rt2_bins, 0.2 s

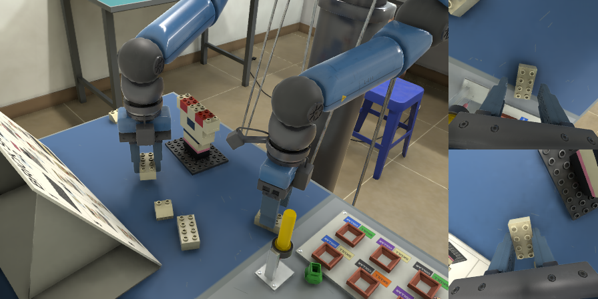R 455 -67 43, 0 0 -100, -84 54 0, 31. L 353 187 45, 0 0 -100, -96 -29 0, 52. Base. Camera 785 457 539, -58 -55 -59, -72 69 7

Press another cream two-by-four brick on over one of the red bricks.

0 114 124 156 128 128 140 254 128 128 128 128 128 128 114 128 128 128
